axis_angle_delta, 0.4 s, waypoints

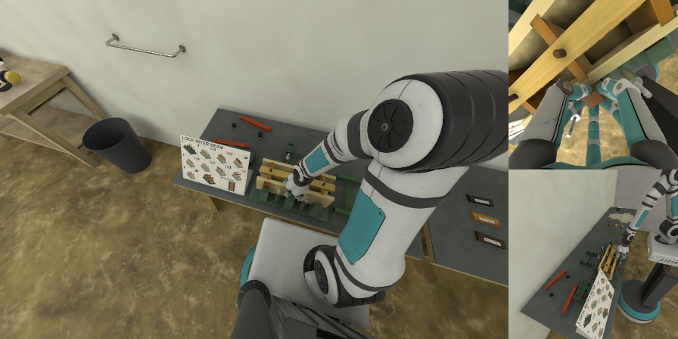R 377 118 185, 13 -1 -99, -99 3 -13, 18, tips 0 -17 145, 20 -6 146, 10 14 145, -9 14 146, -19 -6 146. Base. Camera 6 207 949, 48 14 -86, 29 -96 0

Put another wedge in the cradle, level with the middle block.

position: 0.0 0.0 -0.3; rotation: 0.08 -0.94 -0.32 0.1; gripper: 1.1; thumb: 0.0 0.0 0.0; index: -0.1 0.0 -0.1; middle: 0.0 -0.1 0.0; ring: 0.0 -0.1 0.0; little: 0.1 0.0 -0.1
